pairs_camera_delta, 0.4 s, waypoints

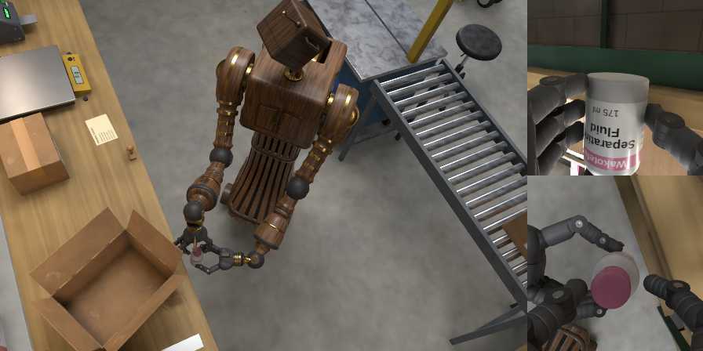R -268 302 1787, -6 73 68, -98 8 -17, 46, tips 0 -33 145, 23 103 129, 0 31 147, -23 101 131. L -266 348 1865, -100 0 8, -4 87 -50, 44, tips 0 31 145, 23 -29 147, 0 -30 146, -23 -30 146. Camera 2655, 13 -48 -87

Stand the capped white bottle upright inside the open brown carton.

R: position x=+0 y=-1 z=+1 rotation rx=-9.3 ry=-3.3 rz=-6.1 thumb thumb_x=+0 thumb_y=+0 thumb_z=+0 index index_x=+0 index_y=+0 index_z=+0 middle middle_x=+0 middle_y=+0 middle_z=+0 ring ring_x=+0 ring_y=+3 ring_z=-3 | L: position x=+0 y=+0 z=+0 grip=-14 thumb thumb_x=+0 thumb_y=-30 thumb_z=-12 index index_x=+0 index_y=+13 index_z=-3 middle middle_x=+0 middle_y=+17 middle_z=-4 ring ring_x=+0 ring_y=+17 ring_z=-4
